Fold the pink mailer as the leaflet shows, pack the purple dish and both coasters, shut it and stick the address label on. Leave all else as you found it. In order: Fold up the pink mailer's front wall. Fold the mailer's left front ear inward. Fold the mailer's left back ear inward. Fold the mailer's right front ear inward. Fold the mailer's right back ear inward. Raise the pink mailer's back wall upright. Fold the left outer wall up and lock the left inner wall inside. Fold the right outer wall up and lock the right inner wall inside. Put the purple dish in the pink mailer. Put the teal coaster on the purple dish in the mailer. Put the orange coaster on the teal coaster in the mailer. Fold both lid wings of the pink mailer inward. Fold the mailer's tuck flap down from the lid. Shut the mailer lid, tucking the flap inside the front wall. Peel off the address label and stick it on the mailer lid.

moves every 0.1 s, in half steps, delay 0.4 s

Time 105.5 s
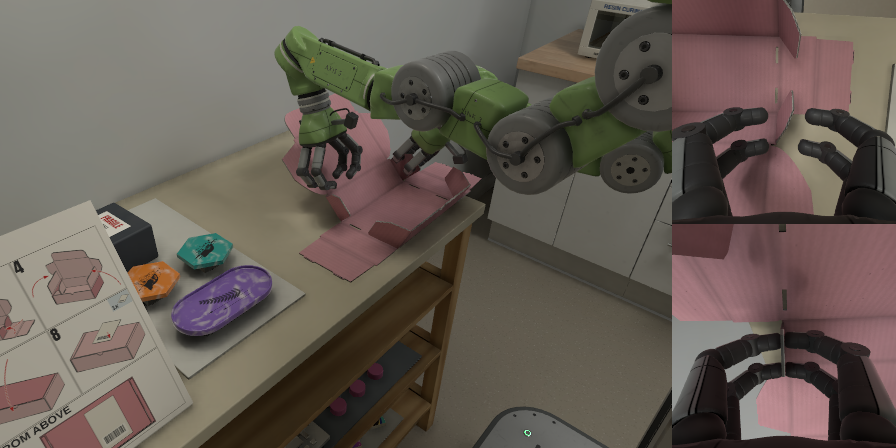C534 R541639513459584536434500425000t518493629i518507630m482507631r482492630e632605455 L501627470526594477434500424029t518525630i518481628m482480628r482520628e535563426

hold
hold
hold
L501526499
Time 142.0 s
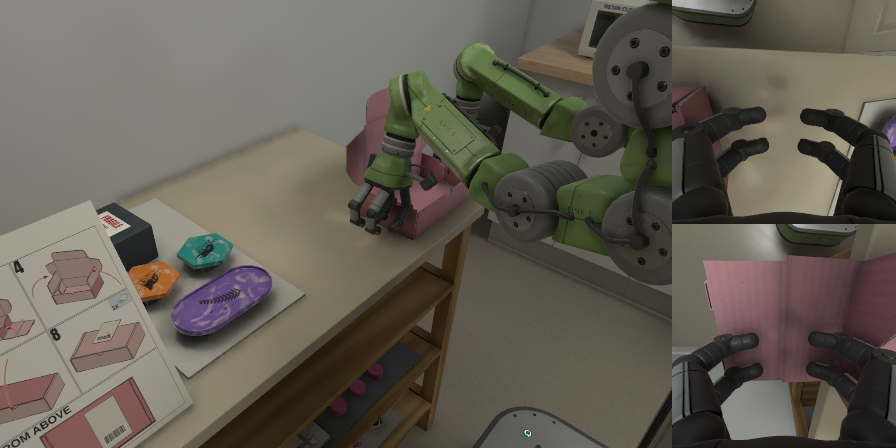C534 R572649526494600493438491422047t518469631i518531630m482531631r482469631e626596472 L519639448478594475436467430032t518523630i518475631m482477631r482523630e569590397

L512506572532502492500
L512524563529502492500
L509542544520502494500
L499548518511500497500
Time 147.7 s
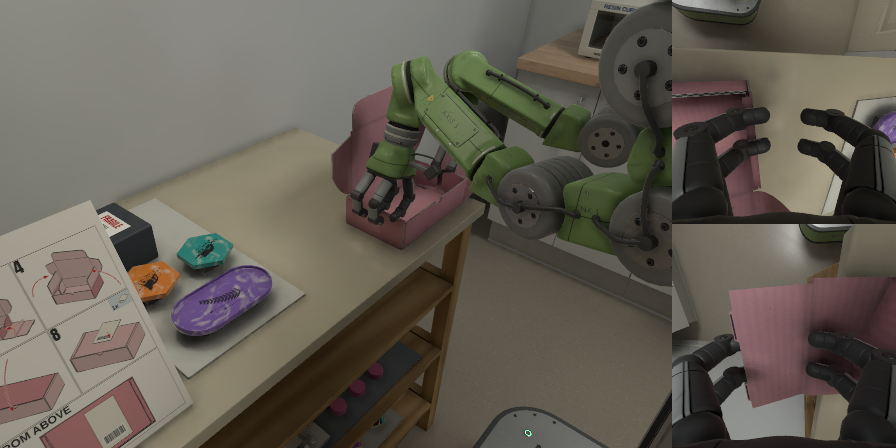C534 R572647519509599511435514426046t518469631i518531630m482531631r482468631e625597465 L520633448479595478437469429028t518523630i518478631m482478631r482523630e569588396

R484500488474498522500t501501499
R480496484479498516500r500503500
R478494480485500513500i500501500
R477486478489500509500 Lm500486504
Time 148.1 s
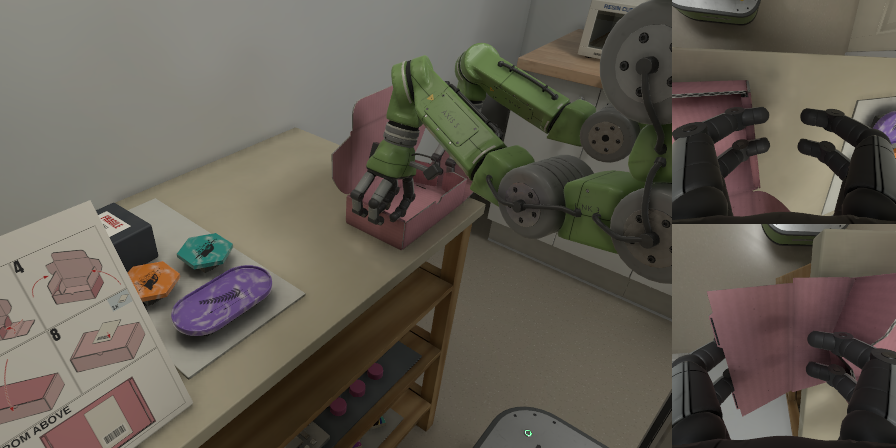C534 R569647516489599488435484426046t518468631i518530630m482531631r482468631e627596468 L520633448478595478437469429029t518523630i518478631m482477631r482523630e569588396

R474478475490500507500
R471472470492500506500t500504500 Li500484507
R466472466492500506500i500499500m500499500r500506500
R462476462t499507500i500495499m500495499r500509499
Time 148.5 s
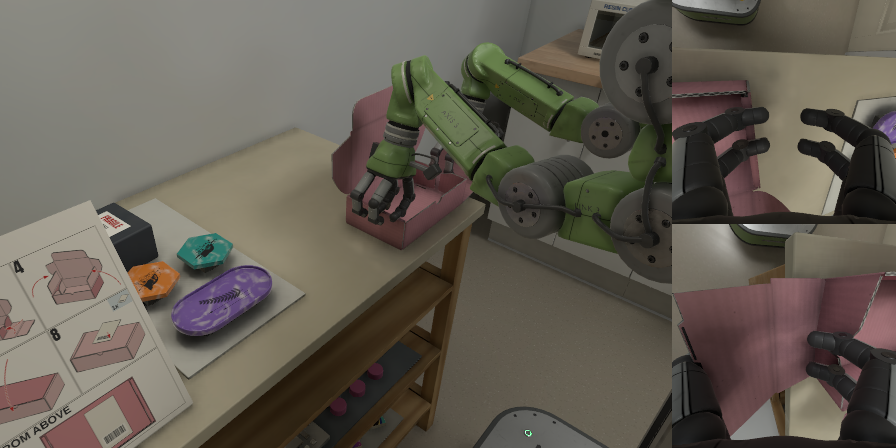C534 R566645513477594475438466429048t519467630i518531630m482531631r482467631e628595470 L520633448478595478436469429029t518523630i518478631m482477631r482523630e569588396

R462482462500500497500t499507499i500491498m500491498r500510498
R462488462508500491500t500506499i500491497m500491497r500510497 Li500484507
R468490467514500488500t500503499i500496498m500496498r500505498
R496486499510500490500t500504499i500496500m500496500r500505499
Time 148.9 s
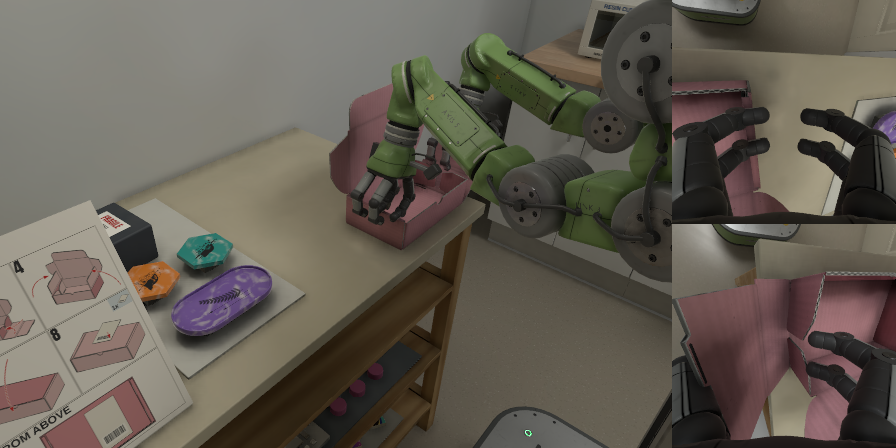C534 R561638507473592470440460431047t519468631i518531630m482531631r482467631e628593469 L520633448479595478437469429029t518523630i518478631m482477631r482523630e569588396

R527478536t500502500i500499501m500499501r500503499 Li500485507
R539470552i500500502r500502500 Lm500488504
R538462550501500499500t500501500i500500501m500500501 Lm500489504
R534454546t500498501i500505502m500506502r500497501 Li500486507
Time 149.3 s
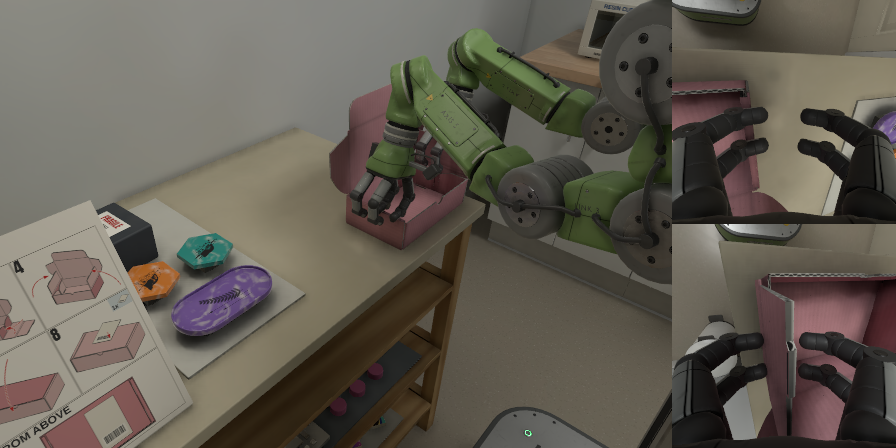C534 R555635500479595477438468429032t518474630i518522628m482522628r482475630e625591466 L520633448479595478436470429030t518523630i518477631m482476631r482523630e569588396

R530452539t500493501i500509501m500510502r500491501
R516470523m500509501r500493501
R503492508 Lm500489504
hold
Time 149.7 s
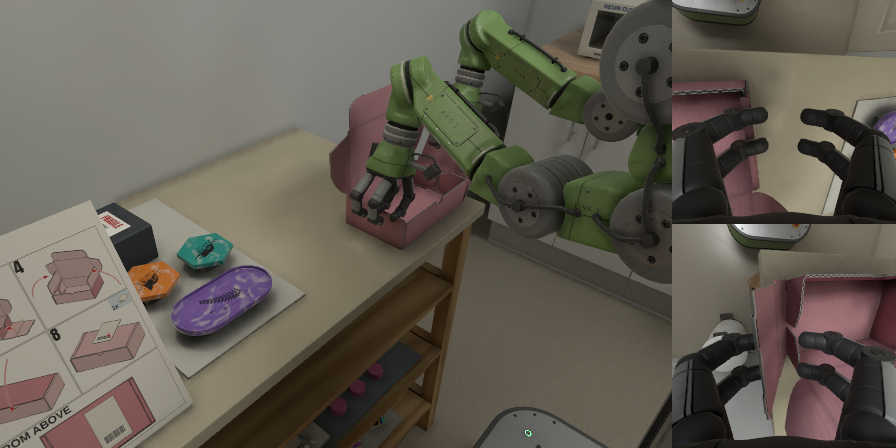C534 R564627510480595478437470428030t518476630i518522629m482521629r482476630e626587469 L520633448479595478436469429030t518523630i518477631m482476631r482523630e569588396

Ri500501500 Lm500490504
hold
Li500486507
R494502503
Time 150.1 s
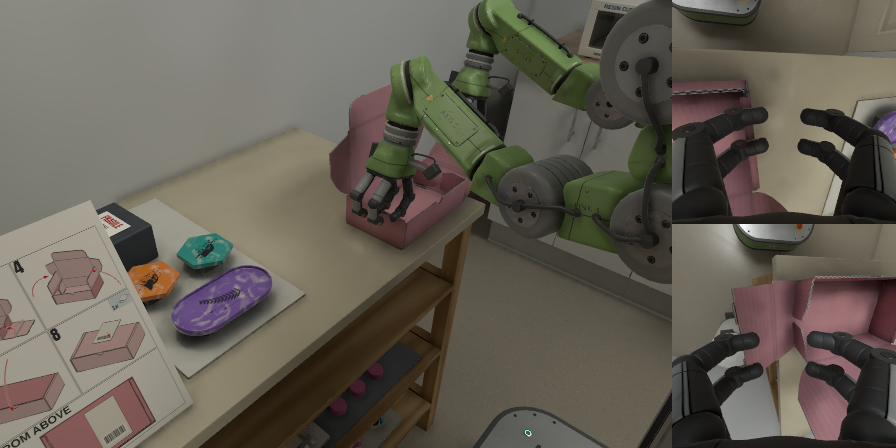C534 R568621514480595478437470428045t518469631i518530630m482531631r482469631e627582471 L520633448479595478436470429030t518523630i518477631m482476631r482523630e569588396

R492504503
Lm500491504
Lm500491504
R496502502 Li500486507m500491504
Lm500491504
R500506506501500499500 L500534494i500486508m500491505
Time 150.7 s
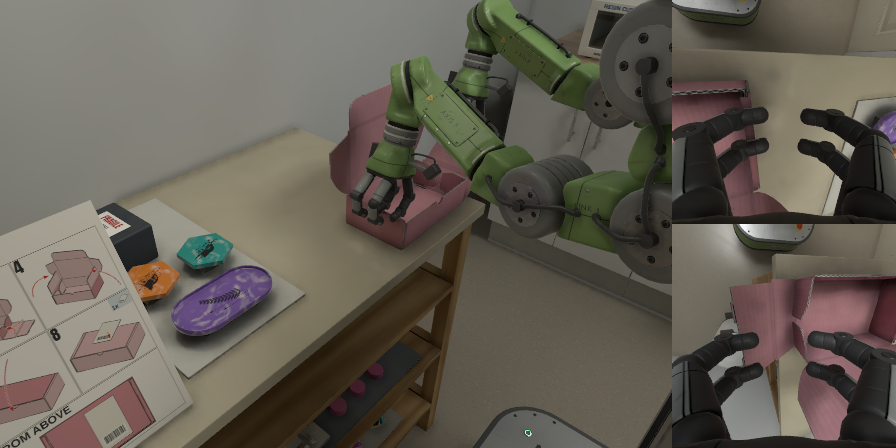C534 R567622514480595478437470428046t518469631i518531630m482531631r482469631e627582471 L520633448479595478436469429030t518523630i518477631m482477631r482523630e569588396

R524520530508500491500 L500532494
R550536558515500487500 L500528494
R563536573516500485500 L500526494i500486507
R565530574515500487500 L500524494
R556528563514502488500 Lm500492503
R541530547510502490500 L501524496
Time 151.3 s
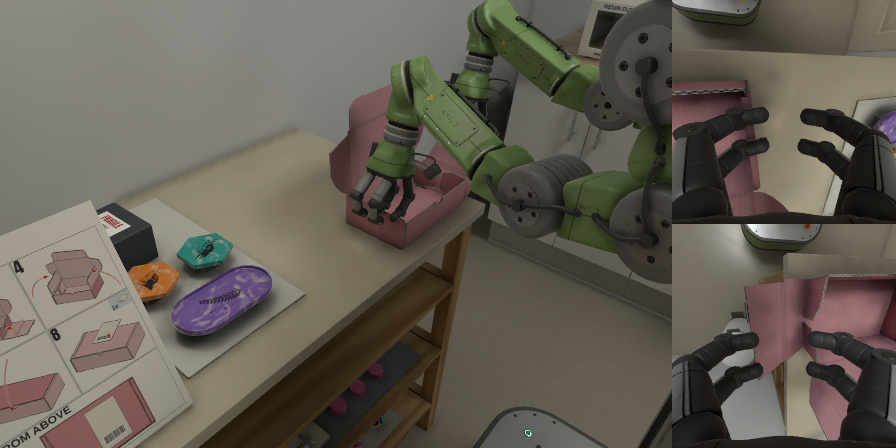C534 R571625518484597482436476427046t518469631i518531630m482531631r482469631e627583472 L520633448479595478436469429030t518523630i518477631m482477631r482523630e569588396

R518532519505500494500 Li500488505
R494528495503500500500 Lm500493502
R475510471503500503500
R466490457503500506500 Li500488504
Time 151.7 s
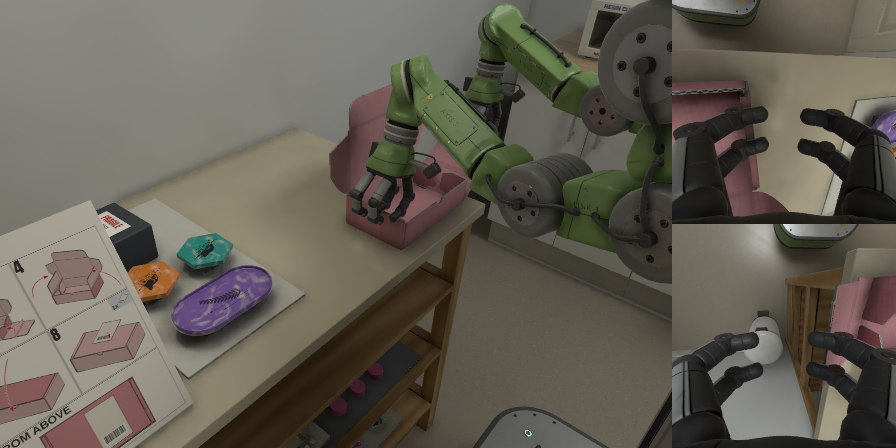C534 R584631533492599491434488426046t518469631i518531630m482531631r482469631e629588475 L520633448479595477437469429030t518523630i518477632m482476632r482523630e569588396

R459480448502500507500 Lm500493502
R454484441500500506500i500504502 Lm500493502
R454482441503500506500i500505502m500503501 Lm500493502
R456480442504502507500
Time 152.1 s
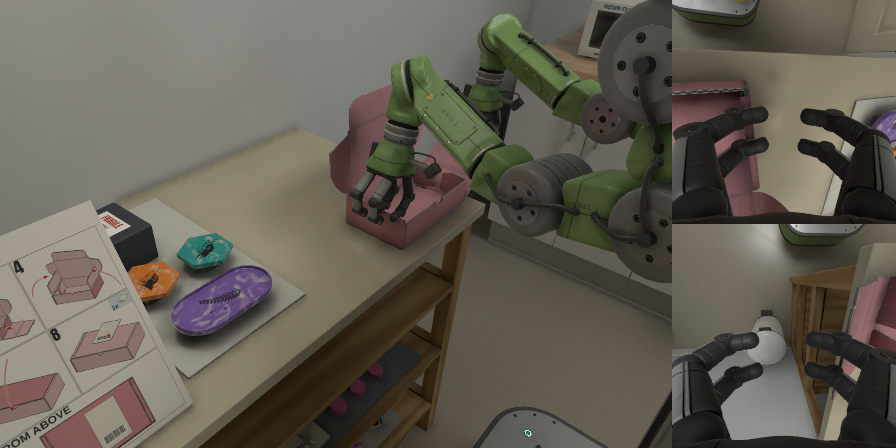C534 R583634531492599494434490426043t518469631i518528629m482528630r482469631e629591474 L520633448478595477437468429030t518523630i518477632m482476632r482523630e569588396

R457484443505502510500 Lm500494502
R458490445506500511500m500499500 Li500489504
R461504445506500514500m500499500 Lm500495502
R463516446503502514500
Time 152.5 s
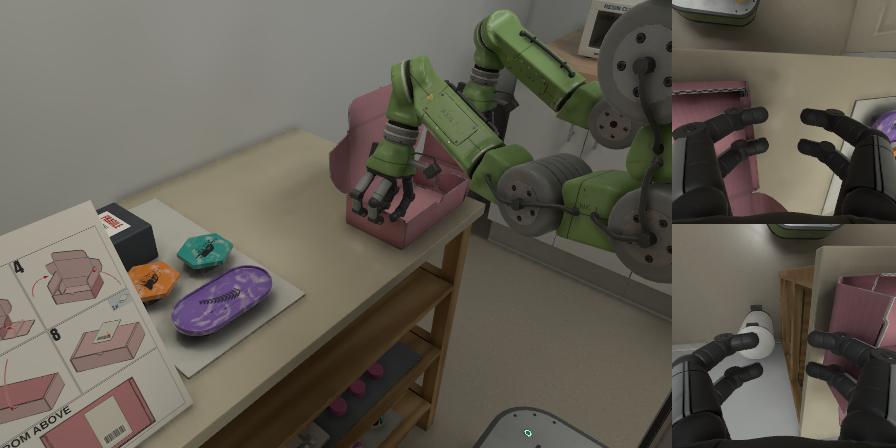C534 R574630519486599496434488426046t518469631i518531631m482531631r482469631e630590468 L520633448478595477437468429030t518523630i518477631m482476631r482523630e569588396

R464528450498502514500 Li500489505
R465534456491502516500i500501500 Lm500495503
R469532466484500518500
R474528473481500518500
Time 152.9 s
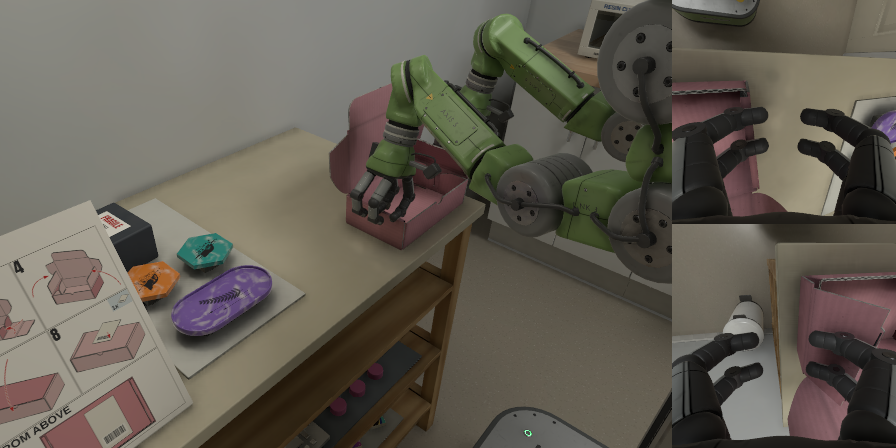C534 R565629507478597500434485426047t518469631i518532631m482531631r482469631e633592460 L520633448478595477437468429030t518523630i518477631m482476630r482523630e569588396

R484518485486500512500i500504502 Lm500496503
R494508495495500506500i500504502
hold
Li500489505
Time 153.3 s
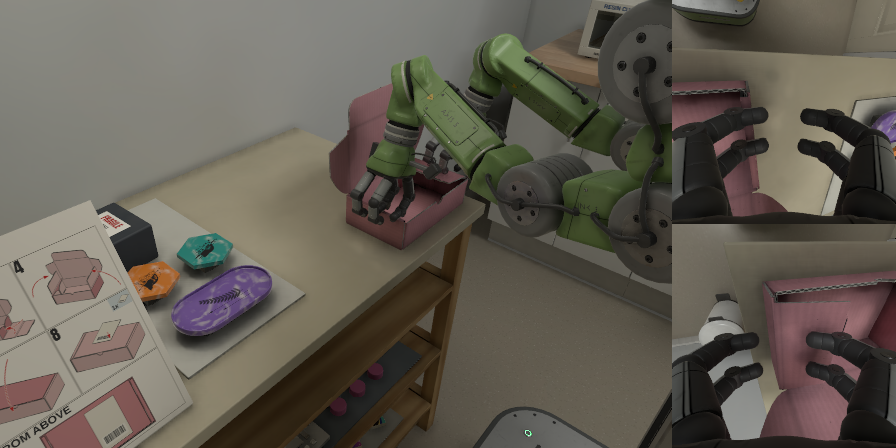C534 R558634499466594493436471428044t518469631i518529629m482531631r482469631e636597456 L520633448478595477437468429030t518523630i518477631m482476631r482523630e569588396

R499504501501500499500t500501500i500498501m500497500r500503500 Lm500496503
R499508499511502497500t500504500i500495501m500495500r500505500 L500522494
R497514497521504495500i500495500m500495500r500505500
R497520497529504492500t500506500m500495500r500505500
